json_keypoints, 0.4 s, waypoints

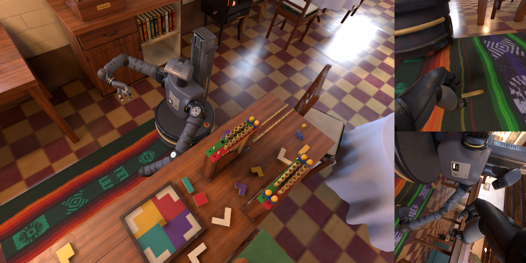R 418 -122 614, 31 84 -44, -93 35 2, 14, tips 15 27 124, 15 67 125, 6 43 74, -10 40 66, -21 39 60. L 437 317 81, -9 49 -87, 95 31 8, 15, tips 15 -25 124, 15 -68 126, 6 -43 74, -10 -40 66, -22 -39 60. Base. Camera 682 857 1730, -38 -38 -84, -78 62 8
{"right": {"points": [381.1, -222.7, 667.4, 434.0, -127.7, 614.0, 402.5, -115.7, 614.8], "thumb": [14.6, 26.5, 123.9], "index": [15.1, 67.2, 125.2], "middle": [6.2, 43.3, 74.0], "ring": [-9.7, 40.2, 66.1], "little": [-21.4, 39.2, 59.7]}, "left": {"points": [447.9, 259.0, 185.5, 453.9, 322.9, 82.6, 420.5, 311.9, 79.8], "thumb": [14.8, -25.5, 124.5], "index": [14.9, -68.1, 125.9], "middle": [6.2, -43.5, 74.2], "ring": [-9.9, -40.1, 66.0], "little": [-21.7, -39.4, 59.5]}, "base": [0.0, 0.0, 0.000]}

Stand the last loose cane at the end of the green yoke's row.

{"right": {"points": [381.1, -222.7, 667.4, 434.0, -127.6, 614.0, 402.4, -115.6, 614.8], "thumb": [14.7, 26.3, 123.9], "index": [15.0, 66.8, 125.1], "middle": [6.1, 43.5, 74.2], "ring": [-9.9, 40.0, 65.9], "little": [-21.1, 38.5, 59.0]}, "left": {"points": [436.7, 272.1, 157.0, 443.7, 325.2, 48.2, 409.3, 318.1, 48.2], "thumb": [14.8, -25.6, 124.5], "index": [14.8, -67.9, 125.9], "middle": [6.1, -43.5, 74.3], "ring": [-9.9, -40.2, 66.1], "little": [-21.5, -39.4, 59.6]}}
